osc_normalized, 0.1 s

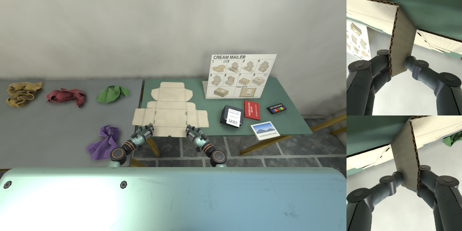R 406 -102 57, 83 48 -29, -39 86 32, 0, tips 0 -9 145, 12 7 147, -12 7 147. L 414 145 56, 81 -51 -30, 43 85 -30, 0, tips 0 9 145, 12 -8 147, -12 -8 147. Base. Head 0 60. Camera 117 0 711, 50 0 -87, 0 -100 0

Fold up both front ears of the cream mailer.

[0.007, 0.003, 0.002, -0.001, 0.056, 0.006, 1.00, 0.000, 0.000, 0.000, 0.000, 0.000, 0.000, 0.000, -0.006, -0.004, 0.008, -0.004, 0.004, 0.000, 0.063, -0.007, 1.00, 0.000, -0.012, -0.011, 0.000, 0.013, -0.008, 0.000, 0.011, -0.008, 0.000, 0.000, 0.000, 0.000, 0.000]
